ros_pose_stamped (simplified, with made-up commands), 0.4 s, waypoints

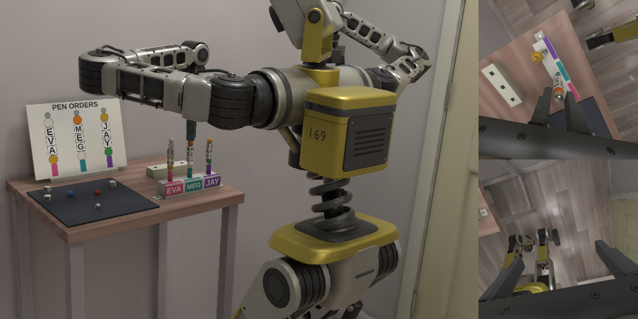R 278 -275 271, 0 0 -100, 0 -100 0, 110. L 373 94 153, 0 0 -100, -78 63 0, 21. Base. Camera -796 860 501, 75 -60 -28, -61 -79 6
right_pose: {position: {x: 0.2776, y: -0.2753, z: 0.2709}, orientation: {x: -1.000, y: 0.000, z: 0.001, w: 0.000}}
right_gripper: {position: 0.1100}
left_pose: {position: {x: 0.3729, y: 0.0941, z: 0.1534}, orientation: {x: 0.429, y: -0.903, z: 0.000, w: 0.000}}
left_gripper: {position: 0.0210}
base: {forward: 0.0000, left: 0.0000, turn_left: 0.000}

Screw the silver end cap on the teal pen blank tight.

right_pose: {position: {x: 0.2777, y: -0.2747, z: 0.2714}, orientation: {x: -1.000, y: 0.000, z: 0.000, w: 0.000}}
left_pose: {position: {x: 0.3732, y: 0.0942, z: 0.1530}, orientation: {x: 0.765, y: -0.644, z: 0.000, w: 0.000}}
